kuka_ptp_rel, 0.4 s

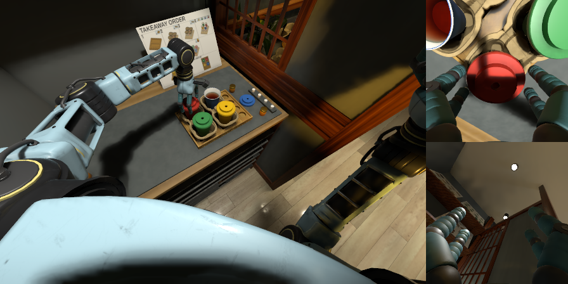R joints 7 -9 17 131 140 -52 -45, 369 -228 1410, 10 33 94, 4 -94 33, 85, tips 18 -50 131, 19 50 131, -19 50 131, -19 -50 131. L joints 64 41 -65 76 69 -93 36, 555 264 974, 0 0 -100, -100 -9 0, 84, tips 19 50 131, 19 -50 131, -19 -51 131, -19 49 131. Torso joints 789. Base. Head 17 60. Camera 117 20 1472, 48 15 -87, 29 -96 0

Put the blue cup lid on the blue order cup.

R: PTP_REL {A1 0.02, A2 0.02, A3 -0.01, A4 0.07, A5 -0.02, A6 0.07, A7 0.05}
R: GRIP(84.9)
L: PTP_REL {A1 5.59, A2 2.61, A3 2.77, A4 4.90, A5 1.76, A6 -5.83, A7 2.15}
L: GRIP(83.1)
